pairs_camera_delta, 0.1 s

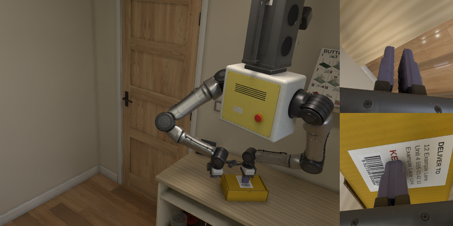R 444 399 1704, -6 92 38, -5 -38 92, 0. L 240 336 1586, -7 67 74, 2 74 -67, 10. Base. Camera 1076, 6 -92 -38

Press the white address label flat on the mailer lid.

R: position x=+1 y=-4 z=-15 rotation rx=-0.1 ry=+0.0 rz=+0.1 grip=+1 | L: position x=-2 y=-1 z=+0 rotation rx=-0.6 ry=-0.4 rz=+0.0 | base forward=+0 left=+0 turn_left=+0.0
